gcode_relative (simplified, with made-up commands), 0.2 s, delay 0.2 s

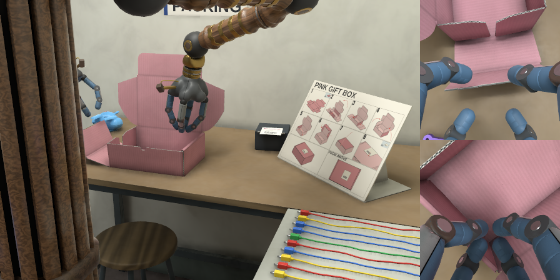R 640 -73 138, 5 21 -98, 98 16 8, 15, tips 0 -17 179, 18 0 179, 0 18 179, -18 0 179. L 639 308 156, 0 -55 -84, -80 -51 33, 65, tips 0 42 179, 43 0 179, 0 -42 179, -43 0 179. Base. Camera -822 -729 626, 89 34 -32, 35 -94 -1

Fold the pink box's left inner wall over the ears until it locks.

T1 G91 G1 X-3.5 Y25.0 Z-1.4 A2.4 B-3.0 C13.5 S6.5
T1 M100 (index) 1.6 0.0 0.9
T1 M100 (middle) 0.0 0.4 0.9
T1 M100 (ring) 0.1 0.0 0.9
T2 G91 G1 X2.0 Y8.6 Z-35.9 A-4.3 B1.0 C1.4 S65.1
